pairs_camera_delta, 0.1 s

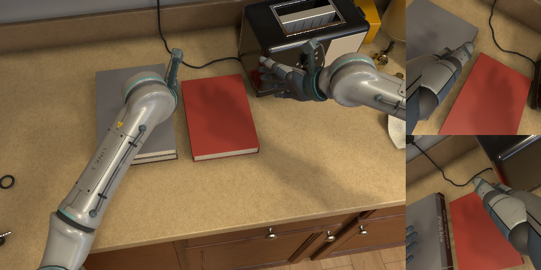R 103 -90 818, -87 35 35, 16 -47 87, 26, tips 55 104 74, 26 140 92, 4 149 97, -17 141 93, -40 120 81. L -13 -78 852, 74 11 66, 63 24 -74, 26, tips 56 -104 75, 26 -140 92, 4 -150 97, -18 -141 93, -40 -120 81. Camera 888, 0 -49 -87

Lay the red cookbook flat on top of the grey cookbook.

R: position x=-3 y=-10 z=+16 rotation rx=-4.6 ry=-2.2 rz=+8.0 grip=-1 thumb thumb_x=+0 thumb_y=+1 thumb_z=+0 index index_x=+0 index_y=+0 index_z=+0 middle middle_x=+1 middle_y=+0 middle_z=+0 ring ring_x=+0 ring_y=+0 ring_z=+0 little little_x=+0 little_y=+0 little_z=-1 | L: position x=+9 y=-13 z=+10 rotation rx=+0.0 ry=+3.4 rz=-6.3 grip=-1 thumb thumb_x=+0 thumb_y=+0 thumb_z=+0 index index_x=+0 index_y=+0 index_z=+0 middle middle_x=+0 middle_y=+1 middle_z=+1 ring ring_x=+0 ring_y=+0 ring_z=+0 little little_x=+0 little_y=+0 little_z=-1
